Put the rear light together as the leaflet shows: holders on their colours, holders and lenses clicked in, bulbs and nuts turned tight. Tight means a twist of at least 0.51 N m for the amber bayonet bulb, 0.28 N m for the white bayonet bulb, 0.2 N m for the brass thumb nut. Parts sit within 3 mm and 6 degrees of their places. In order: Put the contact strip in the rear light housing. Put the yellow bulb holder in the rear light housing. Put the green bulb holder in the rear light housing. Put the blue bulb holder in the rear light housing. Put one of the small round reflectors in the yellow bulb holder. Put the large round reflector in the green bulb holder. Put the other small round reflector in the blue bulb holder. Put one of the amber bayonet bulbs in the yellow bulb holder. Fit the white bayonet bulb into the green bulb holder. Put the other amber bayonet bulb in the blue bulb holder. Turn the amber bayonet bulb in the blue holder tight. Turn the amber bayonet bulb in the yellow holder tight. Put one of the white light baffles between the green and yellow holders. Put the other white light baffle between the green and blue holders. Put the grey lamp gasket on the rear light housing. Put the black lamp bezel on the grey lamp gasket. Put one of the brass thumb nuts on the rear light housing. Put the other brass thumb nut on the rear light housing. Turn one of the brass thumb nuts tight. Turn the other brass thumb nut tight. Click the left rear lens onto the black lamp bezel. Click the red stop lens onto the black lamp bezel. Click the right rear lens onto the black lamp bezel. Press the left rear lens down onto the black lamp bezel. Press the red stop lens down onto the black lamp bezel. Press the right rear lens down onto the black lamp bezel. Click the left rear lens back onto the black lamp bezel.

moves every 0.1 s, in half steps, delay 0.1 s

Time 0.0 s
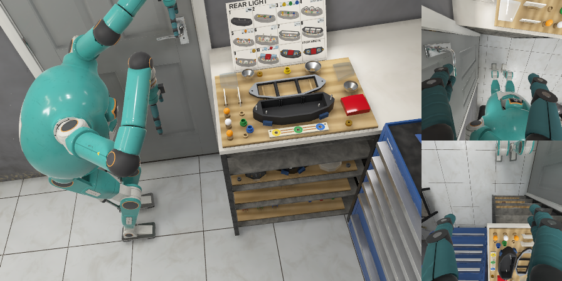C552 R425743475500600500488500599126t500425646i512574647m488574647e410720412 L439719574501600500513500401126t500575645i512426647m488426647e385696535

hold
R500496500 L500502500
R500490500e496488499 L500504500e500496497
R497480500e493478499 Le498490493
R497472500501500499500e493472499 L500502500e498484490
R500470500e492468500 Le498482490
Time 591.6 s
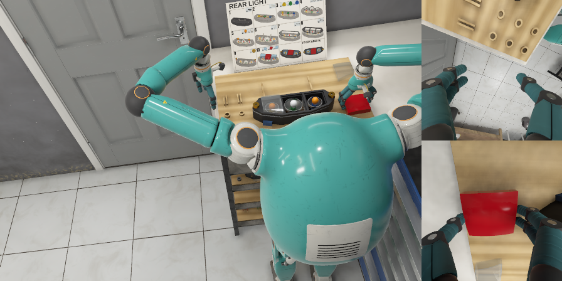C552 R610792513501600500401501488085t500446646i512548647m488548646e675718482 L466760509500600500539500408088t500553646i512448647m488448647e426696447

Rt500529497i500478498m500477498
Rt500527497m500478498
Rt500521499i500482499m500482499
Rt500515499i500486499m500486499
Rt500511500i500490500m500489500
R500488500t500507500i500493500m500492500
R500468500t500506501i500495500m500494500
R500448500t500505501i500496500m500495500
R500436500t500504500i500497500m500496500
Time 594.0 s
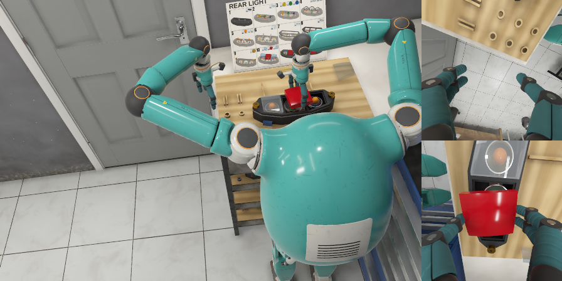C552 R552771512501600499486501599085t500446645i512548647m488547647e624705507 L466760509500600500539500408088t500553646i512448647m488448647e426696447

R494516500
R500502500501500501500
hold
R500500500
hold
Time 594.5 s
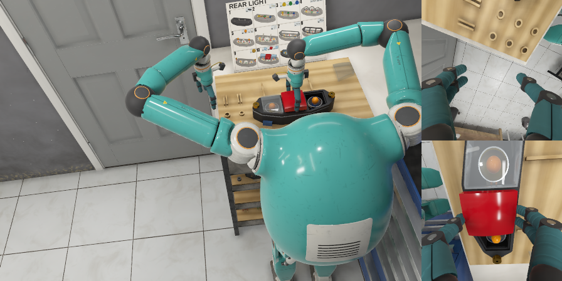C552 R549775512500600500494500600085t500445646i512548647m488547647e622708508 L466759509500600500539500408088t500553646i512448647m488448647e426696447

hold
R501500501497500503500
R503500503494500503500
R504500504493500504500
R503502506495500506500
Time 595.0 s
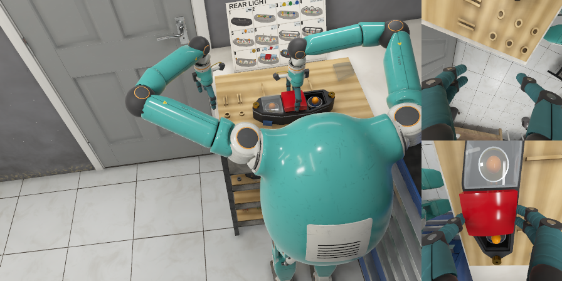C552 R549775512499600497494503600085t500445646i512548647m488547647e623708508 L466760509500600500539500408088t500553646i512448647m488448647e426696447

R502504504495500506500
R501504501
R501506501
R501506501
R501504501
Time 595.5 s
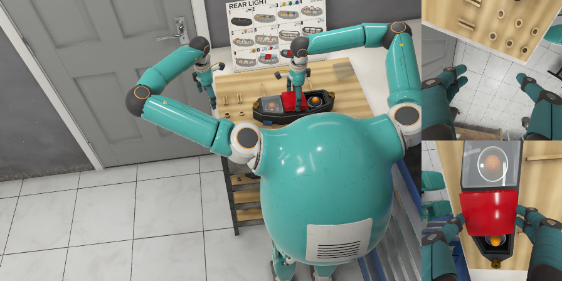C552 R550777513495600494494505600085t500445646i512548647m488547647e626710508 L466760509500600500539500408088t500553646i512448647m488448647e426696447

R503502503
R504502504
hold
hold
R501502501503500497500
R500504500504500496500
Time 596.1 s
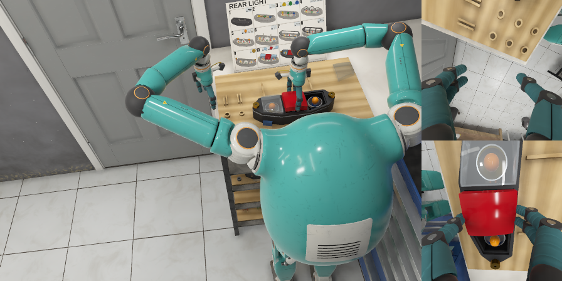C552 R550777513495600494493505600085t500445646i512547647m488547647e626711508 L466760509500600500539500408088t500553646i512448647m488448647e426696447

R500506500505500494500
R500506500505500494500
R499504499504500496500t500507500i500496500m500495500e489488498
R500504497504500496500m500496500
R500504497
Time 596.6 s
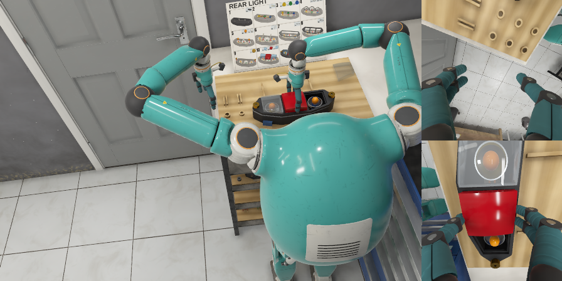C552 R550778513500600498493502600085t500445646i512547647m488547647e623709508 L466760509500600500539500408088t500553646i512448647m488448647e426696447

R499506499501500499500i500497500
R500502500t500506501
hold
Ri500496500
Rt500507500i500495500m500495500
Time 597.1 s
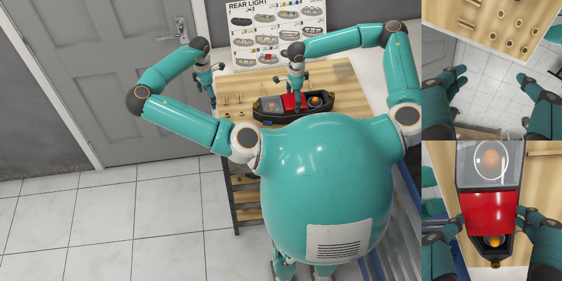C552 R550779513501600500493500600085t500445646i512548647m488547646e622709508 L466760509500600500539500408088t500553646i512448647m488448647e426696447

Rt500508500m500494500
Rt500509500i500494500
R500502500t500508500
R500506500
R500510500t500507501i500495500
R500510500
Rt500506501m500495500
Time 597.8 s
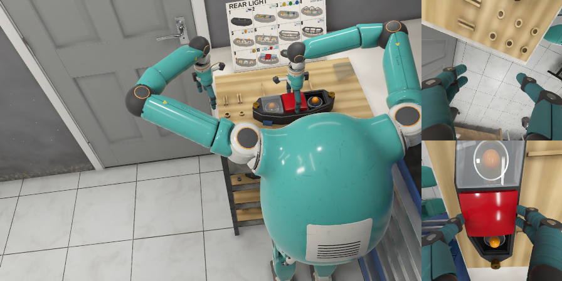C552 R550779513501600500494500600085t500446645i512548647m488547646e622709508 L466759509500600500539500408088t500553646i512448647m488448647e426696447

R501510499i500496500
hold
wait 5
R500502500
R500498500
R500494500
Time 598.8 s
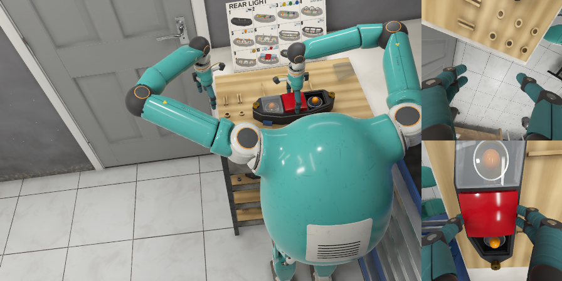C552 R550780513501600500494500600085t500445646i512548646m488547646e622709508 L466760509500600500539500408088t500553646i512448647m488448647e426696447

R501490499
R501492499
R500496500t500507500i500495500m500494500
hold
hold
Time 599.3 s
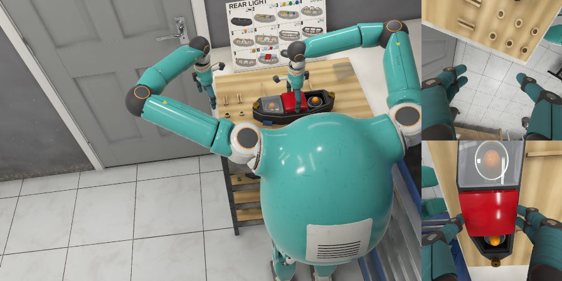C552 R550778513501600500493500600085t500446646i512548647m488547646e622708508 L466759509500600500539500408088t500553646i512448647m488448647e426696447

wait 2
Rt500506500
Rm500495500
hold
Ri500496500
Rt500505501
hold
R500504500501500499500
R500506500t500506500
R500506500503500500500t500507500i500495500m500494500
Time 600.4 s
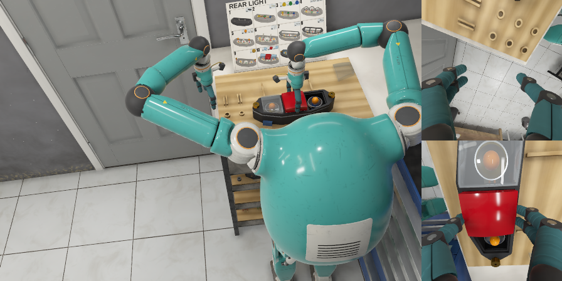C552 R550778513501600500494500600085t500445646i512548647m488547646e622708508 L466760509500600500539500408088t500553646i512448647m488448647e426696447

R500506500503500500500t500508500
Rt500507500
R500502500
Rt500506501
Rm500495500
Rt500505501i500496500
hold
